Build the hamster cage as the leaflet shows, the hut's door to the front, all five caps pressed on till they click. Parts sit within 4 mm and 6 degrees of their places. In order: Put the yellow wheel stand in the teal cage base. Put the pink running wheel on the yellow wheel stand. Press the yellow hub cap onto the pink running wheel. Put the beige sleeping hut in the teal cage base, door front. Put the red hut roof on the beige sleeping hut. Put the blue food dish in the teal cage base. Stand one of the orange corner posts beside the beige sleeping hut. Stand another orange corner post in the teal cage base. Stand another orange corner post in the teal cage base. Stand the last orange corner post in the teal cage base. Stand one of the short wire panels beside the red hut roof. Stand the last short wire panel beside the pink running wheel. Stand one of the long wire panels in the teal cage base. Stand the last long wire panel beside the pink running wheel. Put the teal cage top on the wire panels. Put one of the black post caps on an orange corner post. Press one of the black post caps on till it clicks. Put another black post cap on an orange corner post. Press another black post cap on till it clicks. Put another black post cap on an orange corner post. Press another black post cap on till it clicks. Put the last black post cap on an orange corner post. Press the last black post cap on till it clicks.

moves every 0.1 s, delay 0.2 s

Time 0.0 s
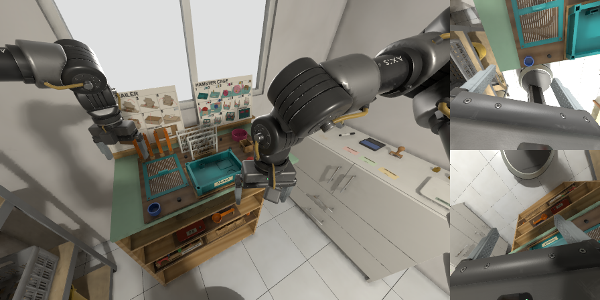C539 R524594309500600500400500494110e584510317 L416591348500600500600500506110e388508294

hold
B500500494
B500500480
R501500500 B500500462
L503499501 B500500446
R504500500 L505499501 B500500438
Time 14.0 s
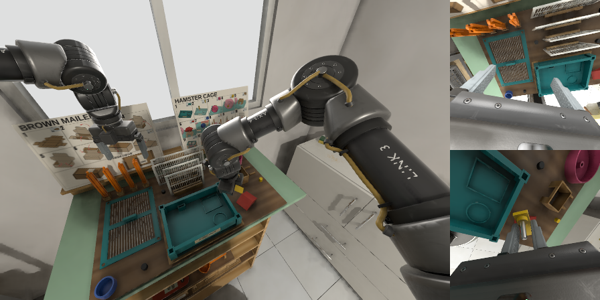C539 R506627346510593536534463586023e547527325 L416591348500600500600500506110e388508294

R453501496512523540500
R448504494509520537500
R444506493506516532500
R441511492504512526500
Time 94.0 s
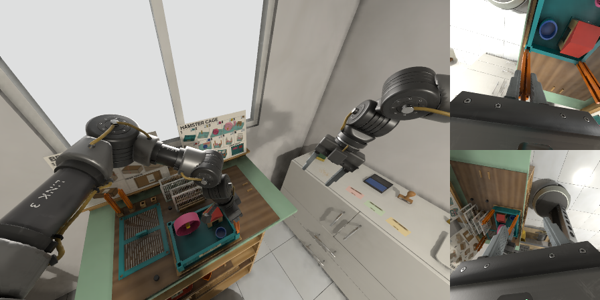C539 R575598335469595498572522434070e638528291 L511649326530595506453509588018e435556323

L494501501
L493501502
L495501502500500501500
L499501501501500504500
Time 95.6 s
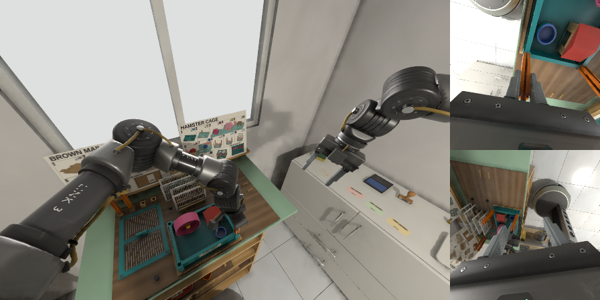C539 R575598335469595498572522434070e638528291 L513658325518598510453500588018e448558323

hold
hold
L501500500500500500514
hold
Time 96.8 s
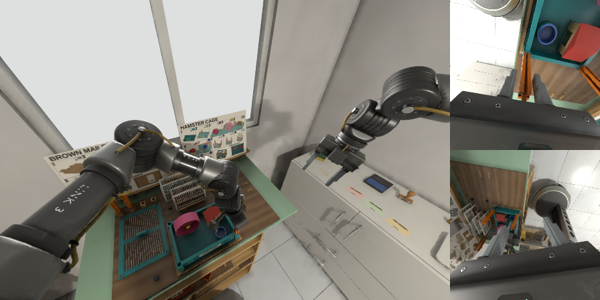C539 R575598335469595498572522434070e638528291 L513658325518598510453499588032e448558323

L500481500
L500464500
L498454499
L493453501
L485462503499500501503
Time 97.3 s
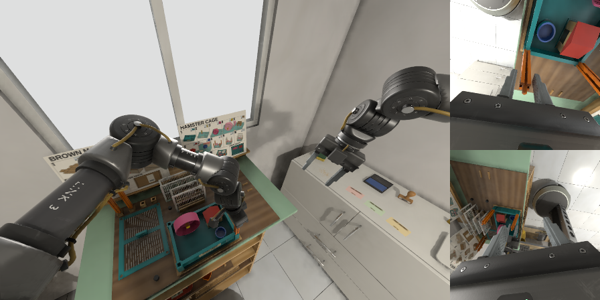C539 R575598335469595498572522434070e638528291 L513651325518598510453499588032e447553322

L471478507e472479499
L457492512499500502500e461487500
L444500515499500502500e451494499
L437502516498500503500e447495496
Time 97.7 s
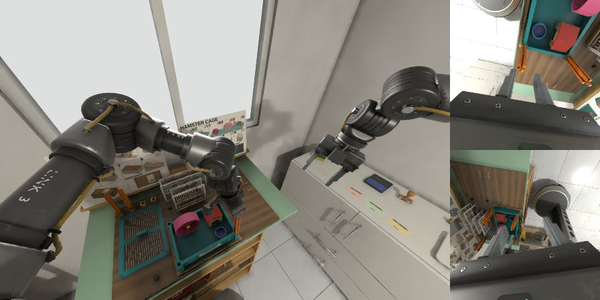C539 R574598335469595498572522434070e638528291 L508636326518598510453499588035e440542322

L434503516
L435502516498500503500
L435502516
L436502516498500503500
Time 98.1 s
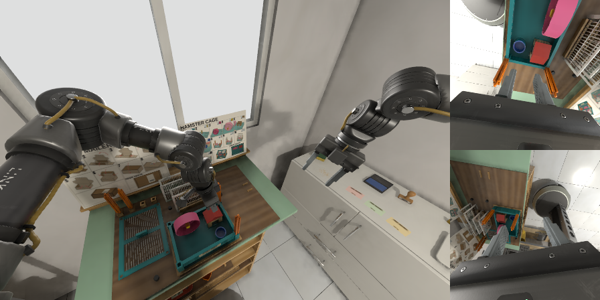C539 R575598335469595498572522434070e638528291 L485637332515599508453500588035e421539320

L436503516499500503500e454496484
L435502517499500503500
L435502516499500503500
L435503516498500503500
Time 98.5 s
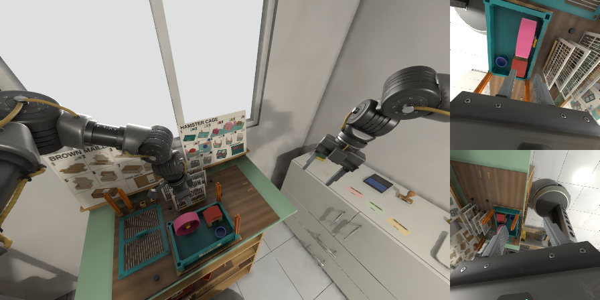C539 R575598335469595498572522434070e638528291 L460637338512599506453500588035e402539315

L436504516498500503500
L436504517499500503500
L436504517499500503500
L435505516499500503500e477509486
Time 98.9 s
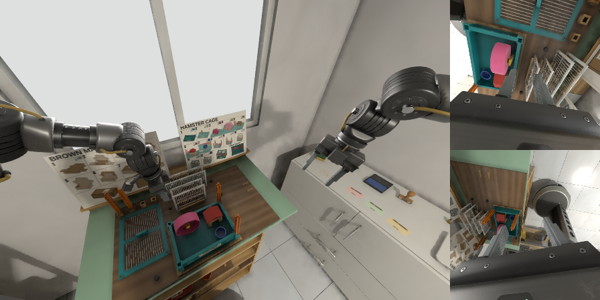C539 R575598335469595498572522434070e638528291 L435639344508600504453500588035e387539308

L435506516499500503500e480513488
L435508516499500503500e483516490
L436508516499500503500e488514493
L438508516499500503500e492516496
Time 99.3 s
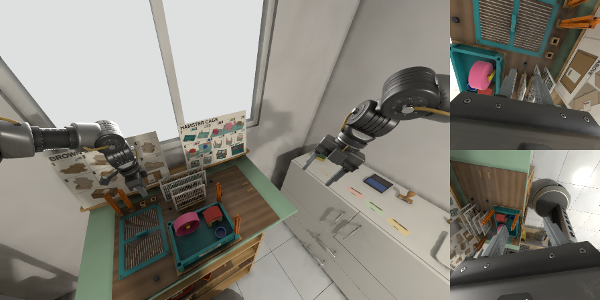C539 R575598335469595498572522434070e638528291 L411641350505600502453500589035e378542302

L444508514e498514500
L453507512499500502500e502511503
L467505509e504507504
L479503506e502505503
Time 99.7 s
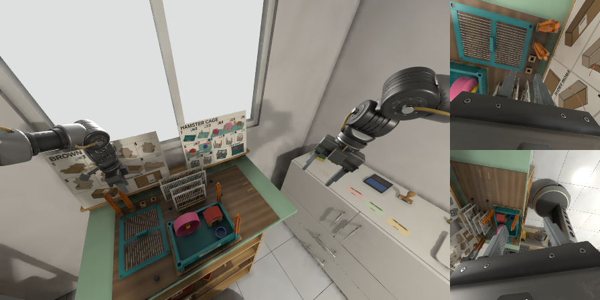C539 R575598335469595498572522434070e638528291 L387644356502600501454500589035e375548301

L490502502500500501500
hold
hold
hold
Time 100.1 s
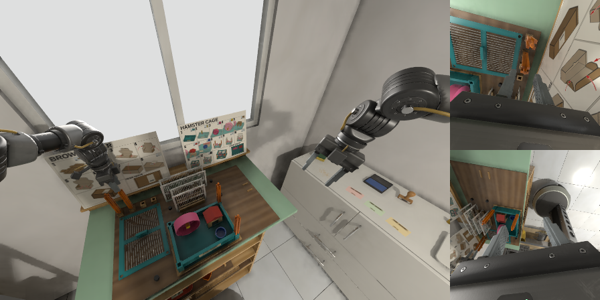C539 R575599335469595498572522434070e638529291 L377646358501600500454500589035e376551302

hold
L500507500
L500515500
L501526500
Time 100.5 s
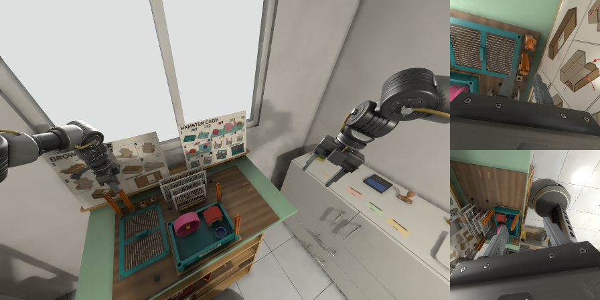C539 R575599335469595498572522434070e638529291 L377646358500600500454500589035e376551302

L501531501
L500532500500499500500
L500528500
L501520500
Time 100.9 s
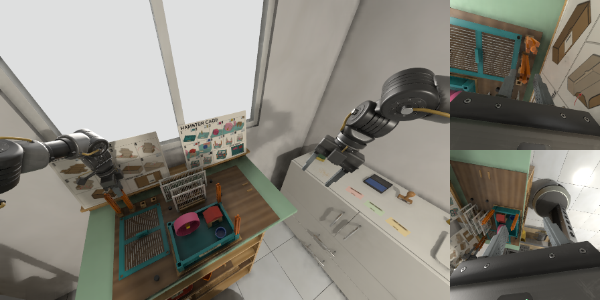C539 R575599335469595498572522434070e638529291 L377656358500600500453500589035e377556303

L501514500
hold
hold
L500500500
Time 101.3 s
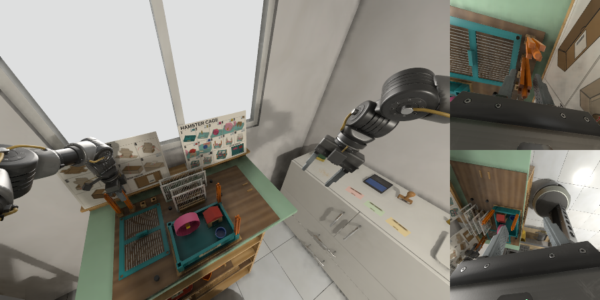C539 R575599335469595498572522434070e638529291 L377664358500600500453501588035e379563304

L500500500500500500465
hold
hold
hold
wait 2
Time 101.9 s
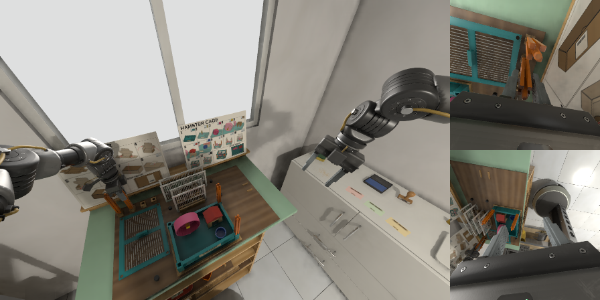C539 R575599335469595498572522434070e638529291 L377664358500600500453500588019e379563305

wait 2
L500490500
L500480499
L505468497
L513466493500500501500
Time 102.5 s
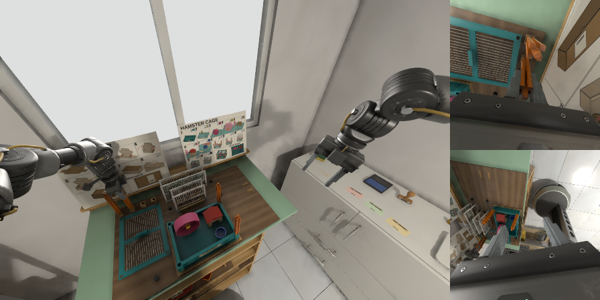C539 R575599335469595498572522434070e638529291 L377662358500600500453500588018e379562304

L528473488501500502500
L542486482501500503500
L554494477500500503500
L561496475500500503500
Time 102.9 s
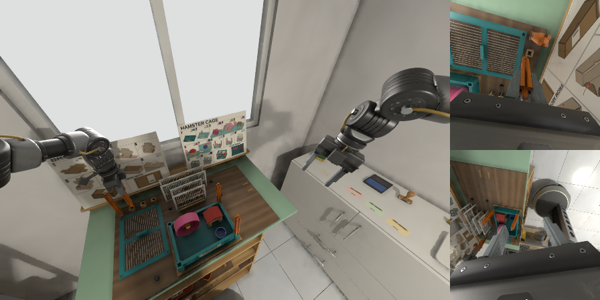C539 R575599335469595498572522434070e638529291 L384651356498600501453498588018e375554302

L563497474501500503500
L564497473501500503500
L564497473501500503500e527495519
L563496472500500503500e533496522
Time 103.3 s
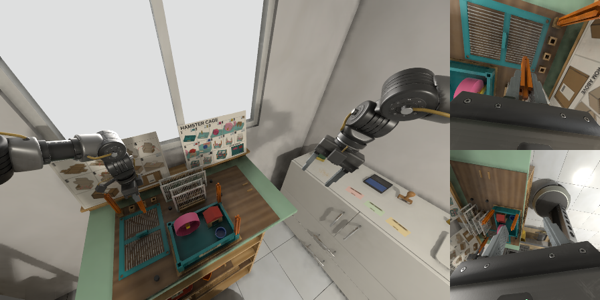C539 R575599335469595498572522434070e638529291 L407650346494600502453495588018e377552302

L557497475500500503500e536498522
L549497479500500502500
L535499485500500502500
L522499491e521495510
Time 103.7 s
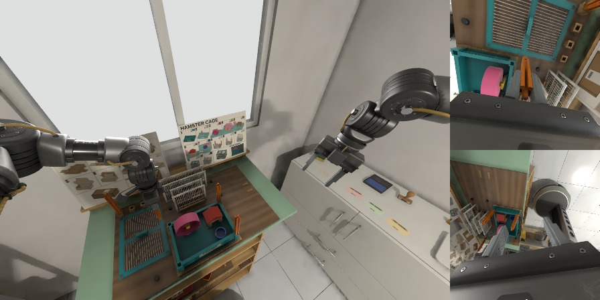C539 R575599335469595498572522434070e638529291 L430648336490599503453492588018e388551310

L510500495e512494505
hold
hold
hold
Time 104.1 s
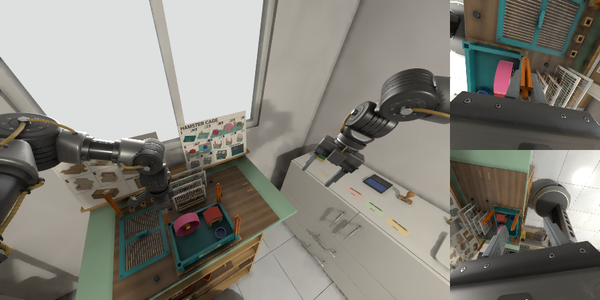C539 R575599335469595498572522434070e638528291 L438648333488599503453491588018e396549314

hold
L500506500
L501512500
L501512500
L501507500
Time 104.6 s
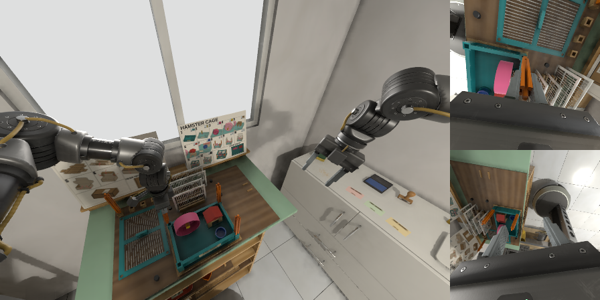C539 R575599335469595498572522434070e638528291 L438648333488599503453492588018e396549314

L503502499
L505502498
L507502497
L506502498500500499500
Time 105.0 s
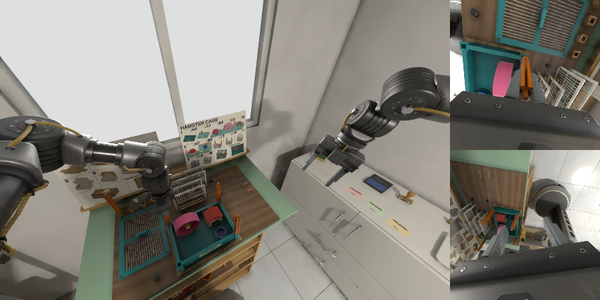C539 R575599335469595498572522434070e638528291 L438651333488599503453491588018e398552315

L501501499499500496500
L496501501498500492500
L491502503497500490500
L489503503497500490500
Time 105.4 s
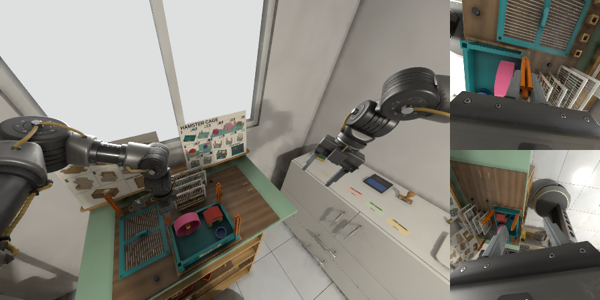C539 R575599335469595498572522434070e638528291 L440652332488599503453491588018e399552315

L491505502498500493500
L494507501
L498510501
L499512500
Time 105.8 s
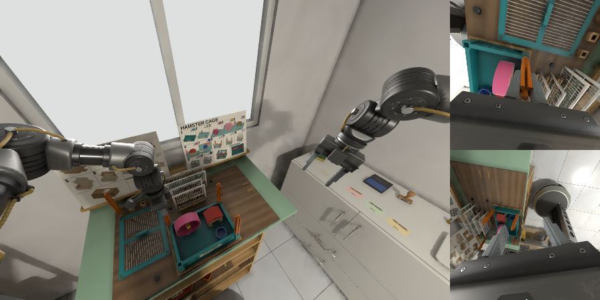C539 R575598335469595498572522434070e638529291 L437653334500600500453500588018e389554311

L499512500
L499509500
L499505500
L499502500
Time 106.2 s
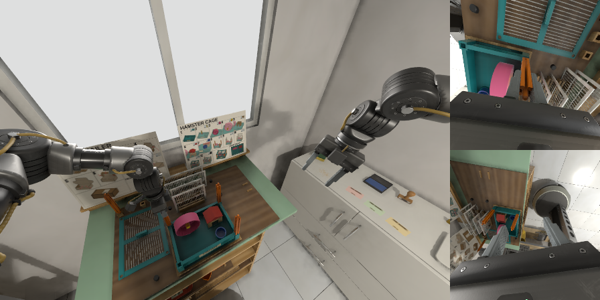C539 R574599335469595498572522434070e638529291 L436657334501600500453500588018e388557311

hold
hold
L499501500500500501514
hold
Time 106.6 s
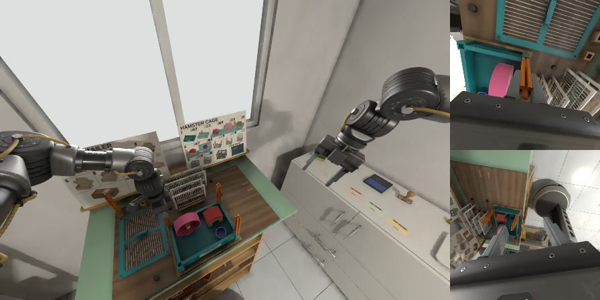C539 R575599335469595498572522434070e638529291 L436659334501600500453500588018e388558311

hold
hold
hold
L500499500
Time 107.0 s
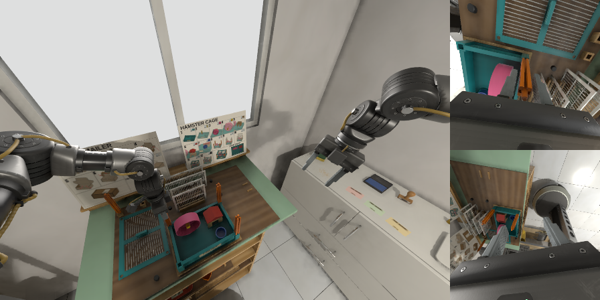C539 R575599335469595498572522434070e638529291 L436659334500600500453500588032e389558311

hold
hold
hold
L500492500
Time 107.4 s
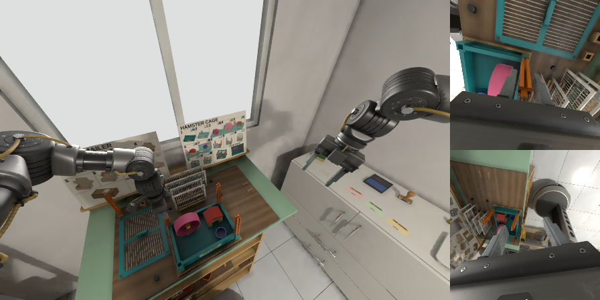C539 R575599335469595498572522434070e638528291 L436659334500600500453500588032e389558311

L500481500
L500465500
L500455499
L496453500501497500500e494466493
L489462501501493501503
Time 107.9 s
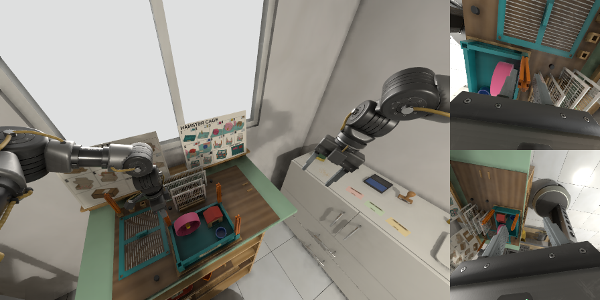C539 R575599335469595498572522434070e638528291 L436652334500600500453500588032e388554310

L478478504503485501500
L467491506505478502500
L457500507507472502500
L451502508508469501500
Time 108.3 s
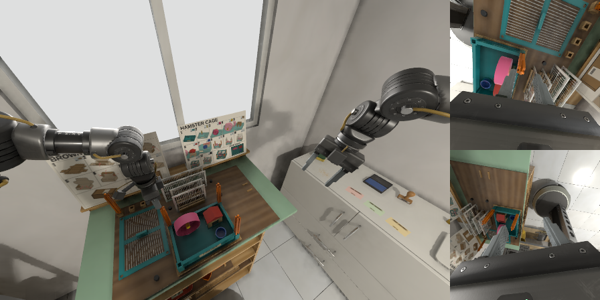C539 R574599335469595498572522434070e638529291 L432638335499600503445497583035e384544307

L448503508510467501500
L448502509510466500500
L449503508511467499500e472506473
L449504509511467498500e474507473
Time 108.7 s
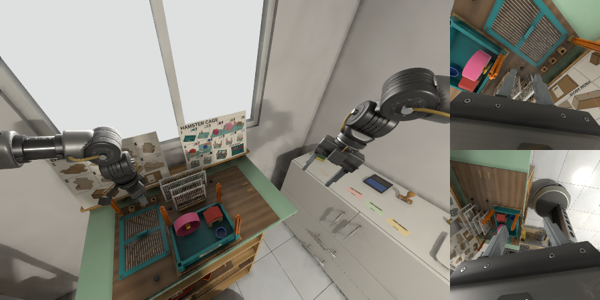C539 R575599335469595498572522434070e638529291 L414638337495599512417489555035e372545298

L450506508512467498500e475508472
L450507508512467497500
L450508508513468496500
L451509508513469495500
